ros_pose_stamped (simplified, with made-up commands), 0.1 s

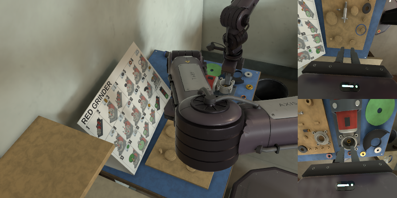R 387 -187 97, 0 0 -100, 0 -100 0, 19. L 444 171 179, 0 2 -100, -100 0 0, 20. Base. Camera 268 613 898, 36 -55 -75, -90 -43 -12
right_pose: {position: {x: 0.3872, y: -0.1869, z: 0.0969}, orientation: {x: 1.000, y: -0.001, z: -0.001, w: 0.001}}
right_gripper: {position: 0.0190}
left_pose: {position: {x: 0.4443, y: 0.1706, z: 0.1790}, orientation: {x: -0.706, y: 0.709, z: 0.008, w: 0.006}}
left_gripper: {position: 0.0197}
base: {forward: 0.0000, left: 0.0000, turn_left: 0.000}

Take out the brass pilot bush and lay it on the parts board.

right_pose: {position: {x: 0.3964, y: -0.1923, z: 0.0903}, orientation: {x: 1.000, y: -0.001, z: 0.000, w: 0.001}}
left_pose: {position: {x: 0.4419, y: 0.1832, z: 0.1974}, orientation: {x: -0.705, y: 0.709, z: 0.006, w: 0.002}}
